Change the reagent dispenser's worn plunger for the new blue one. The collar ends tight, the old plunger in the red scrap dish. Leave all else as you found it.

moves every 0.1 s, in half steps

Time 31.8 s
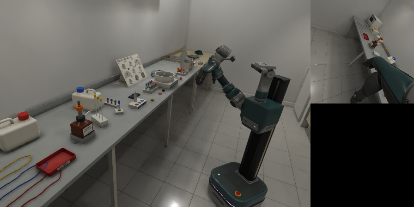C526 R593603546500600500410500457096t515488623i521606624m504606625r487607622l472604602e621595628

R503500499
R503496499
R503490499e499492502
R504480500e499482502
R504472500e499474504
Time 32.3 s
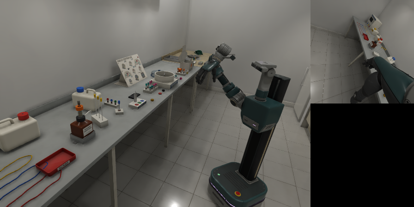C526 R593600546500600500410500457096t515488623i521606624m504606625r487607622l472604602e621593628

R503464499e499466504
R503456499e499460502
R503450499e501456498
R503448497e501456498
R503452497e500458500
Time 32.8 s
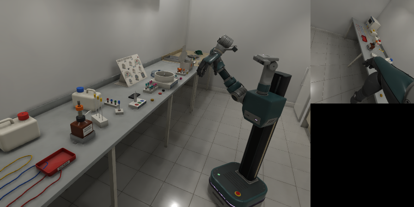C526 R593588546500600500410500457096t515488623i521606624m504606625r487607622l472604602e621582627

R503456499e499460502
R503458499e499462502
R504460500e499464502
R504462500e499464504
R503460499e499462504
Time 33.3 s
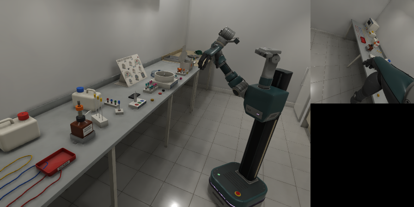C526 R593576546500600500410500457096t515488623i521606624m504606625r487607622l472604602e621571627

R503460499e499462504
R503458499e499462502
R504458500e499462502
R505460498e499462502
R503460497e499462502
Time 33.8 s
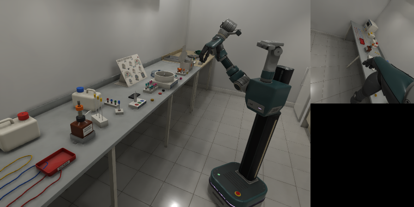C526 R593565546500600500410500457096t515488623i521606624m504606625r487607622l472604602e621560627

R503460499e499462502
R503458499e499462502
R504460500e499464504
R504460500e499464504
R503462499e499462504
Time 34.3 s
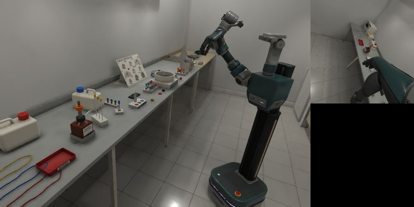C526 R593556546500600500410500457096t515488623i521606624m504606625r487607622l472604602e621549627

R503456499e499460502
R505456498e499460502
R505458498e499460502
R503460499e499462504
R503460499e499462504
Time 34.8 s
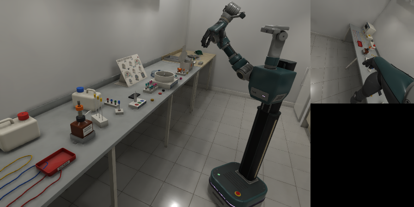C526 R593543546500600500410500457096t515488623i521606624m504606625r487607622l472604602e621537627

R503464499e498464506
R504474500e497468507
R504484500e498482506
hold
R503496497
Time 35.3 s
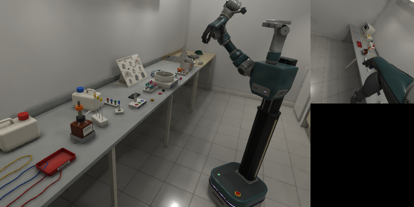C526 R593539546500600500410500457096t515488623i521606624m504606625r487607622l472604602e621530628

hold
hold
hold
hold
B502501500
B505502499
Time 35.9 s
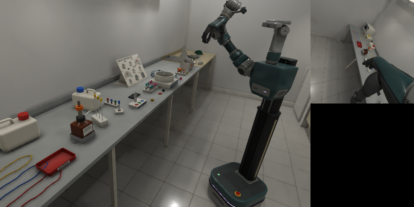C526 R593538546500600500410500457096t515488623i521606624m504606625r487607622l472604602e621530628

B509504498
B512505497
B516507496
B520509496
B524510495
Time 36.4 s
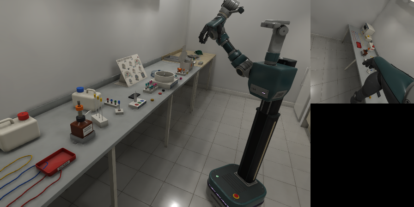C526 R586538540500600500409500458096t515488623i521606624m504606625r487607622l472604602e616530622

B527511494
B530513493
B533514493
B536515492
B540517491
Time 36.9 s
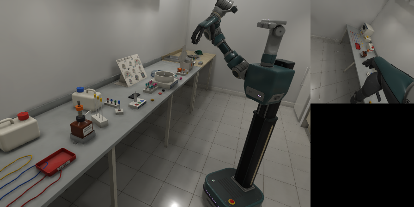C526 R573538529500600500408500460096t515488623i521606624m504606625r487607622l472604602e606530611

B542518490
B545519490
B547520490
B549521489
B551522488
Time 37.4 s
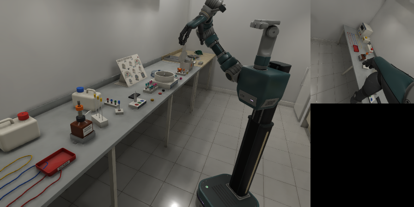C526 R555538515500600500407500464096t515488623i521606624m504606625r487607622l472604602e590530595

B554523488
B555523488
B556524488
B558524487
B559525487
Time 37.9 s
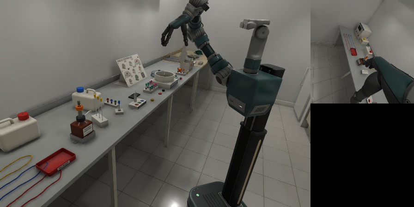C526 R529538496500600500405500469096t515488623i521606624m504606625r487607622l472604602e569530576

B559525487
B560525487
B561525486
B560525486
B560525487
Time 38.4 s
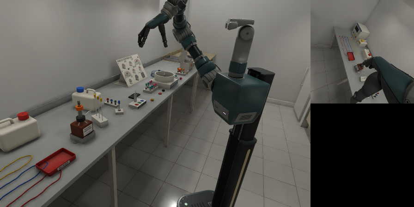C526 R501538479500600500404500474096t515488623i521606624m504606625r487607622l472604602e546530557

B560525487
B559525487
B558524487
B557524487
B555523487
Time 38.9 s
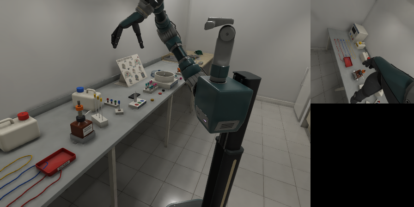C526 R474538464500600500402500478096t515488623i521606624m504606625r487607622l472604602e522530539

B554523488
B552522489
B550521489
B548520489
B546520489
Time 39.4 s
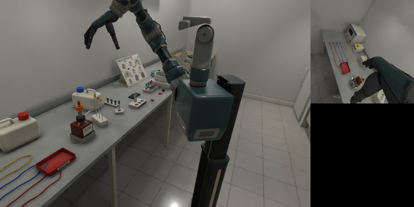C526 R450538452500600500402500483096t515488623i521606624m504606625r487607622l472604602e501530524

B543519490
B540517491
B537515492
B534514493
B531514493
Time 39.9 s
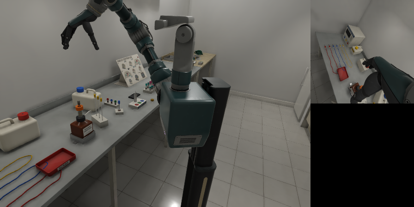C526 R433538444500600500401500485096t515488623i521606624m504606625r487607622l472604602e484530514

B528512494
B525511494
B521509495
B517508496
B514506497
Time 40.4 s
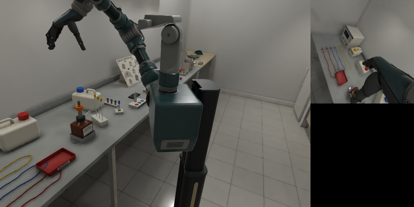C526 R421538439500600500401500487096t515488623i521606624m504606625r487607622l472604602e474530508

B510504498
B506502499
hold
hold
hold
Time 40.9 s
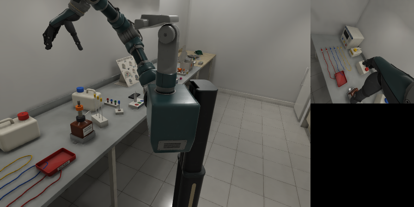C526 R419538438500600499401500488096t515488623i521606624m504606625r487607622l472604602e472530506

hold
hold
hold
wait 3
Ri501500500r500494501l500499500
Ri502500500m501500500r500467498l502482507
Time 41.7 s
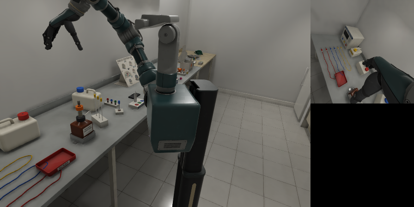C526 R419538438500600500401500488096t515488623i521606624m504606625r487605622l472604603e472530506

Rm502500500r502439474l505451500
Rm502500500r502447453l507439474
Ri501500500r504473453l505459452
Rr502494474l503486463
Rr500499492l500500483
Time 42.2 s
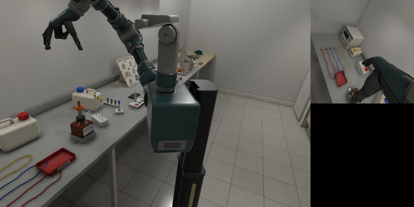C526 R419538438500600500401500488096t515488623i524605624m506606625r490540571l478538565e472530506

Rr500500495l500501494
R501506503t500505501i500492501m500495500
R498518512t500510501i500486501m500489500
R493538529500502500500t500511501i500487500m500488500
R487562551500504500500t500508500i500496500m500489500
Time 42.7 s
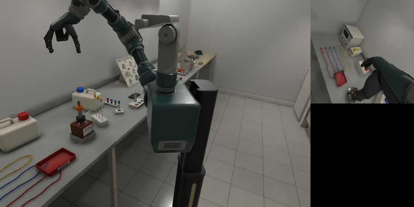C526 R418543441500600499401500488082t515497624i524592625m506596625r490540566l478539559e472534510

R483580566500504500500t500505500i500498500m500495500
R481588572500504500500i500498500m500499500e518570563
R480590574502506501500t500510501i500493500m500497500r500501498l501500499e524572559
R481590572t500503500i500499500m500499500r500501500l501500500e526578555
R481592572500504500500m500499500e528580550
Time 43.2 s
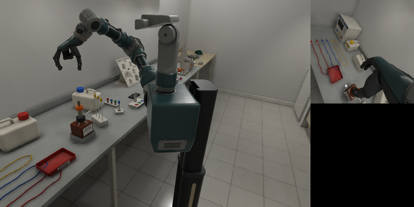C526 R412566461500600500400500493066t515507625i524587625m506590625r490541565l479539559e476553525

R480592574500506500500t500497500r500500501l500500501
R480592574
R480590574502504501500t500499500
R480590574502506501500
R480590574500506500500
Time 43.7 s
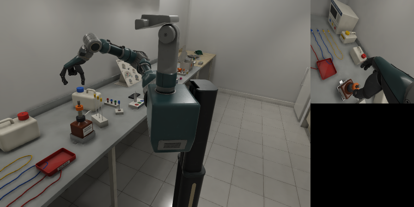C526 R406589480500600500400500497070t515504625i524589625m506590625r490540566l479539560e485573535

R482584568500504500500
R484572558502504501500
R489556545
R494536528
R499518514
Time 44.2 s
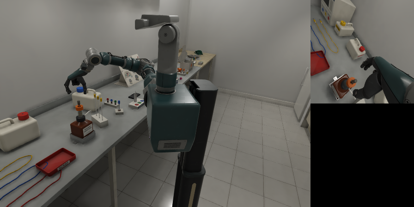C526 R401609496501600500400501500070t515504625i524589625m506590625r490540566l479539560e493583538

R500506504499502502500
hold
hold
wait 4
R504496495
hold
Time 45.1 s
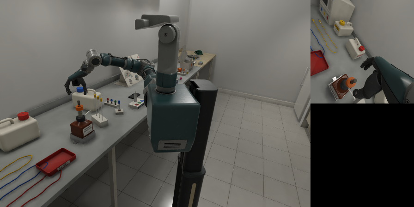C526 R401611497500600500400500501070t515504625i524589625m506590625r490540566l479539560e493583538

hold
R503498497
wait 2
R503502499500510500500
R502510501500524500500
R501520503502548501500
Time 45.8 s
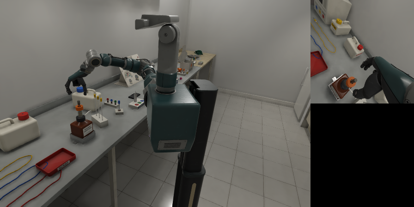C526 R401612497500600499400500510070t515504625i524589625m506590625r490540566l479539560e493583538

R499530504502572501500
R499536504500586500500e455464484
R499538504500592500500
R501536503502596501500
R502540501500596500500
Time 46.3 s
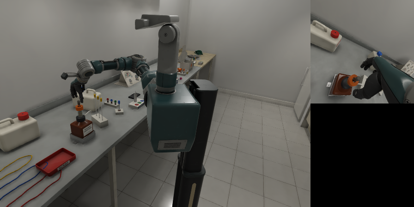C526 R400621498500600500437500577070t515504625i524589625m506590625r490540566l479539560e479574533

R503538499499594502500e424468458
R503538499500594500500
R503536499502594501500
R503536497500594500500
R505532498500584500500e453506467
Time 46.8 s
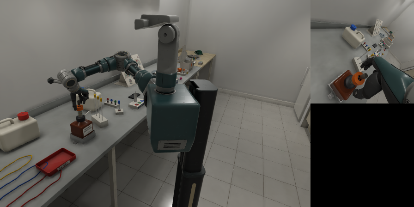C526 R400632499500600500520500598070t515504625i524589625m506590625r490540566l479539560e460570522

R504528500500570500500e465506474
R503518499501550503500
R503510499499530502500
R503504497500514500500
hold
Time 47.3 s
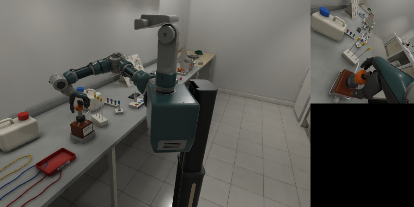C526 R401637499500600500558500582070t515504625i524589625m506590625r490540566l479539560e454571518

hold
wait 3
Rt500501500i500498500m500498500
R504498500500498500500t500507500i500493500m500493500
R506498500t500511500i500488500m500488500
Rt500511500i500488500m500488500
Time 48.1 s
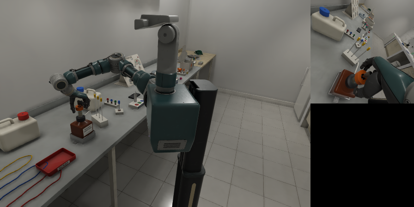C526 R401637499500600500557500582057t515510625i524582625m506583625r490540566l479539560e455572518

Rt500510500i500488500m500488500
Rt500510500i500489500m500488500
Rt500498500i500495500m500495500
Rt500500499i500499500
Rt501514497i499493498m500495498r500500498l500500499
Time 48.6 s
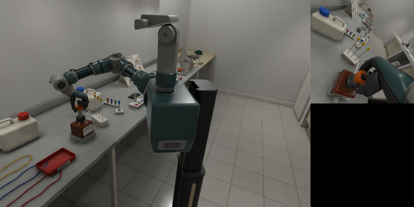C526 R401637499500600500557500582039t515516625i524570626m506570626r490540566l479539560e455572518

Rt502528493i498487496m500488495r500500497l500500497
Rt503537488i498482494m500484493l501500497
Rt503535489r500500497l501501497
Rt503536488i498481494m499483493r500500497
R504496500r500500497l500500498
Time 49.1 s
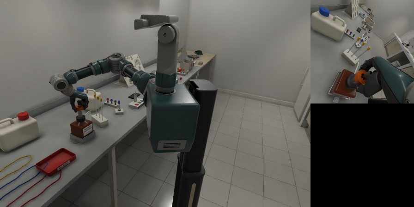C526 R401637499500600500557500582033t516520624i524568625m506567624r490540562l479540556e455572518

R504496500500496500500t503535488m499484494r500500497l500500498
R503496499500492500500t502533489i497483495m500486495l500500498
R503496499500484500500t502531491i497485496m500488496r500501497l500501498
R503496499500478500500t501529492l500501498
R503496499502472501500t500528493i498485496m501488496
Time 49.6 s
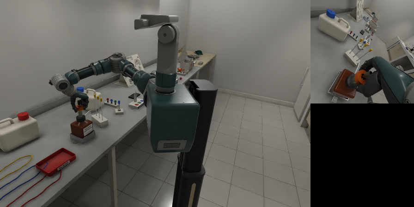C526 R401637499501600500548500588033t518520624i523568625m505567625r490541558l479541552e456572519

R502496501502464501500t498526493i499485496m501489496r499501499l500501499
R500496500500458500500t496526493i499486496m501490496r499501499l500501499
R500496500500454500500t494525493i499487496m500491496e520496514
R500496500500450500500t494524494r500501499
R500496500500450500500t494524494
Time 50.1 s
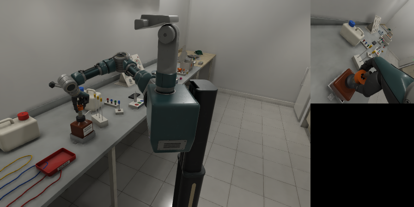C526 R401637499500600500516500599033t518519624i524568625m506567625r490542556l478542551e461571523

R500496500500452500500t497525493m500490496
R503496499502458501500
R504496500502468501500t502526493m500489496
R504496500500478500500t503528493m500488496
Rt503528492i498487496m500488495
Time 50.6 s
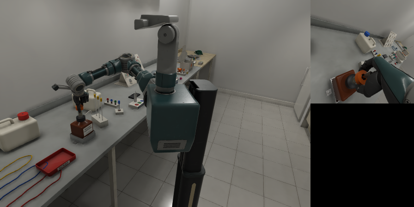C526 R401637500501600500477500597033t513519624i524567625m506568625r490543556l478542551e468573528

hold
R503496499500500500500
hold
hold
R503496499501482503500
R503496499500460500500e535504520
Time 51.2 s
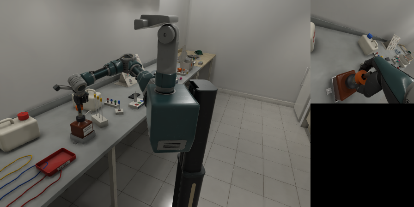C526 R400637499500600500467500594033t514520624i525567625m506567625r490543556l478542551e469574529

R501496498500434500500t503527493
R499498497500410500500
R500496500500398500500
R501496498499396502500
R499496497499400502500
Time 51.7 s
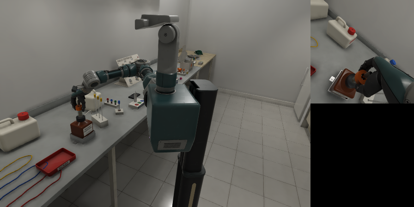C526 R400637499501600500407501537032t515520624i525567625m506567625r490543556l478542551e489583537

R499498497499404502500
R500496496499410502500
R500496496499414502500
R500498496499416502500
R501498496499416502500
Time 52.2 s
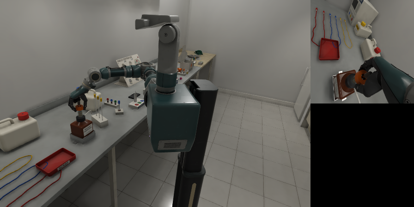C526 R400637499501600501409501458032t515520624i525567625m506567624r490543556l478542551e497587539

R501498496497416501500
R501498496498414499500
R502498494500410500500
R502498494500404500500e427470478
R502496494498400499500
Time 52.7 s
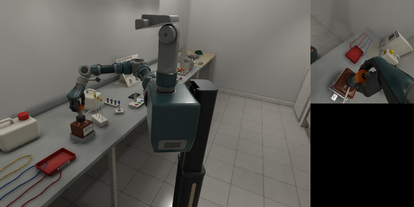C526 R400637499500600501472501404031t515521624i525567625m506566624r490543556l478542551e484582536

R503496493498396499500e412468461
R505496493498396499500e406476455
R505496493498396499500e412482451
R507496494498396499500e417488448
R507496494499396497500e424492447
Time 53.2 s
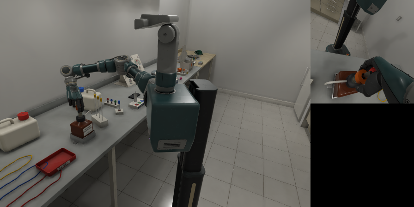C526 R400637498499600500563501422030t515521624i525567625m506566624r490543556l478542551e462576525

R507496494499396497500t503525493i497487496m500490496e438492450
R508496497499408497500e451492460
R508494497501428498500
R506494496501454498500
R505496498501480498500
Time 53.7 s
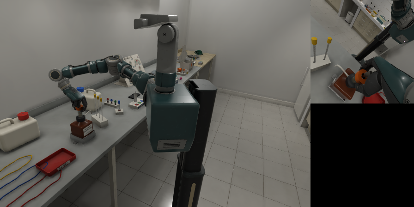C526 R401637498499600500597501476031t517521624i524567625m507566624r490543556l478542551e453574517

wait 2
Rt500518496i499490498m499493498
R505494498t500505499i500497499m500498499
Rt500499500i500501500m500501500
Rt500499500m501501500
R503496497t500499500i499502500m500502500
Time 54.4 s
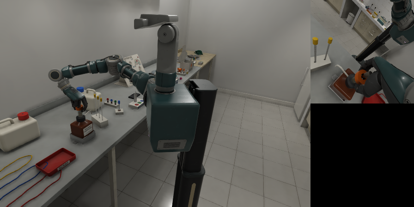C526 R401637498500600500597500476035t516518624i524569625m506568625r490543556l478542551e452574516

R503496497500502500500t500499500i500502500
R503496497500512500500t500496500i500507500m500508500r500499502l500499501
R501498498500528500500t499490500i500512500m500514500r500499504l500498504
R501500498500562500500l500499503e516506515
R501498498499592502500t499497500m500506500r500499506l501499505
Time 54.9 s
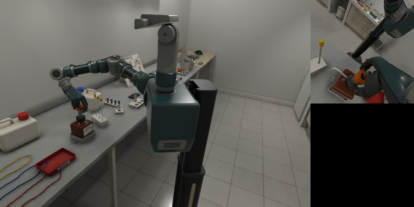C526 R401637498500600500588500453057t516509624i524581625m506581625r490541559l478540554e454575518

R500496500499606502500t500501500
R500496500499610502500t500502500r500499505l501499504e565510549
R499496497499610502500r500500502l500500502
R499496497499610502500r500500502l500500502
R500496500499610502500
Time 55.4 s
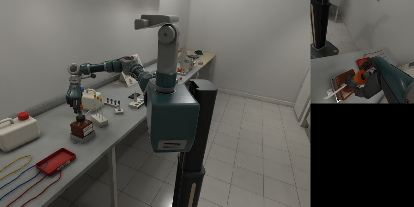C526 R400636498500600500507500400057t515510624i524582625m506583625r490540566l478539559e473578531

R500496500499608502500
R500496500501602503500
R500496500501598503500
R501496498499592502500
R503496499499586502500
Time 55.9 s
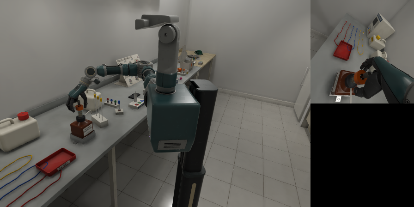C526 R399636499501600500423501436057t515510624i524582625m506583625r490540566l478539560e494586538

R503496499499584502500
R503496499499584502500
R503498499500584500500
R503498499502588501500
R502496501502592501500
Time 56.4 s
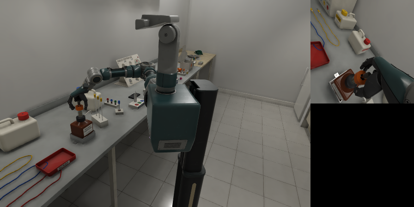C526 R400636499501600500400501501057t515510624i524582625m506583625r490540566l479539560e495587539

R504496501500596500500
R504496500500602500500
R503498499502608501500e408446466
R503498499502610501500
R504492500502610501500e406452449
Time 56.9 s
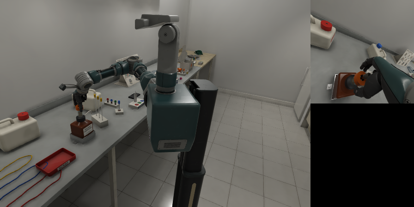C526 R400635499499600499451500587057t515510624i524582625m506583625r490540566l479539560e475577532

R507498498501610498500e413470447
R507496498501604498500
R506498496501584498500
R505498498501560498500
R505498498498536499500e481496484
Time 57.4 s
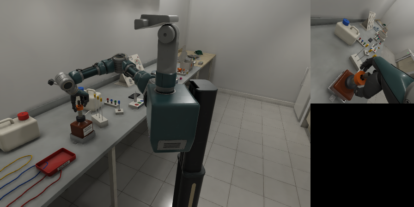C526 R401635499500600500528500596057t515510624i524582625m506583625r490540566l479539560e458573521

R503498497500518500500
R503498499500508500500
hold
hold
R503498497500498500500t500502500i500499500m500499500
